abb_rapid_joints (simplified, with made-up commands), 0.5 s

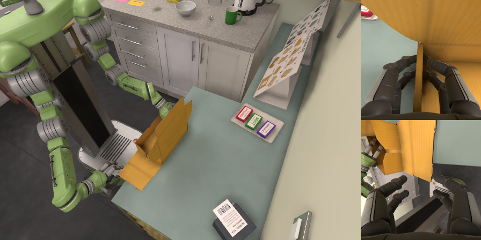R joints 36 -8 88 11 110 -153 133, 459 -275 35, 5 76 -64, -4 -64 -77, 55, tips 19 -36 146, 18 35 147, -18 35 147, -18 -36 147. L joints -15 -28 64 74 10 -74 123, 606 98 32, 75 -3 -66, -5 -100 -2, 2, tips 18 8 146, 18 -11 146, -18 -11 146, -18 8 145. Torso joints 584. Base. Camera 940 -464 976, -31 50 -81, 88 48 -4
T_ROB_R: MoveAbsJ [36.2,-8.3,88.0,11.3,110.1,-153.4,132.8], v10, fine, tool0;
T_ROB_R: g_MoveTo 55.1;
T_ROB_R: Set_thumb [18.5,-35.7,146.4];
T_ROB_R: Set_index [18.4,35.4,146.5];
T_ROB_R: Set_middle [-18.4,35.4,146.7];
T_ROB_R: Set_ring [-18.4,-35.7,146.6];
T_ROB_L: MoveAbsJ [-15.2,-27.7,63.7,74.3,9.5,-73.7,122.9], v10, fine, tool0;
T_ROB_L: g_MoveTo 2.4;
T_ROB_L: Set_thumb [18.4,7.6,145.8];
T_ROB_L: Set_index [18.4,-10.8,146.2];
T_ROB_L: Set_middle [-18.4,-10.7,145.8];
T_ROB_L: Set_ring [-18.4,7.6,145.3];
Set_torso [584.5];
Set_base [0.0,0.0,0.0];

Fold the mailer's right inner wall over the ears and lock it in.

T_ROB_R: MoveAbsJ [32.4,-19.6,95.4,21.5,105.3,-143.0,132.6], v100, fine, tool0;
T_ROB_R: g_MoveTo 56.2;
T_ROB_R: Set_thumb [18.5,-36.3,146.4];
T_ROB_R: Set_index [18.4,36.4,146.5];
T_ROB_R: Set_middle [-18.4,35.6,146.7];
T_ROB_R: Set_ring [-18.4,-36.3,146.6];
T_ROB_L: MoveAbsJ [-15.3,-28.1,62.6,74.8,8.2,-71.3,122.7], v10, fine, tool0;
T_ROB_L: g_MoveTo 0.0;
T_ROB_L: Set_thumb [18.4,-25.2,123.0];
T_ROB_L: Set_index [18.4,35.3,109.6];
T_ROB_L: Set_middle [-18.4,34.3,110.8];
T_ROB_L: Set_ring [-18.4,-34.2,111.4];
Set_base [0.2,0.0,0.0];
